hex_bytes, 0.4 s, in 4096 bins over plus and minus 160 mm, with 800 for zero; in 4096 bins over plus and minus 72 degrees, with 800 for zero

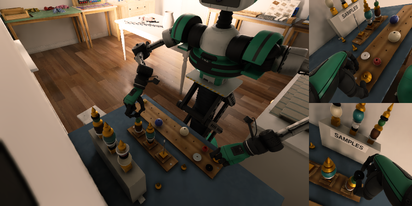R -84 558 548, 15 97 -21, -76 -3 -65, 15, tips 17 26 107, 17 67 108, 7 45 63, -10 43 55, -22 42 50. L 299 651 384, -9 96 26, 98 4 20, 30, tips 16 -16 107, 16 -78 107, 6 -43 74, -10 -40 66, -22 -39 60. Base. Camera 702, 0 66 76, 100 -1 0

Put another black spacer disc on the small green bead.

7ED80285E800800800FEE800800800800800800800800800800800800800800800800800800800800800B13800800800800800800800800800800800800800800800800800800
